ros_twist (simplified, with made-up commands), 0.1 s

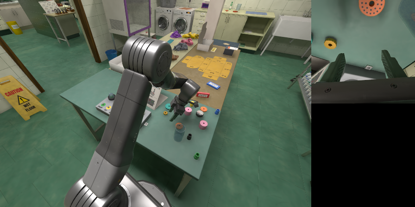R 111 -520 91, 29 22 -93, -60 80 0, 65. Base. Head -52 45. Camera -121 -67 696, 43 -56 -71, -79 -62 0

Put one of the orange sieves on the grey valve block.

twist: {linear: {x: -0.147, y: -0.046, z: -0.111}, angular: {x: 0.13, y: -0.16, z: 0.62}}
gripper: {position: 0.065}
cmd_vel: {linear: {x: 0.000, y: 0.000}, angular: {z: 0.00}}
head: {pan: 0.00, tilt: 0.00}
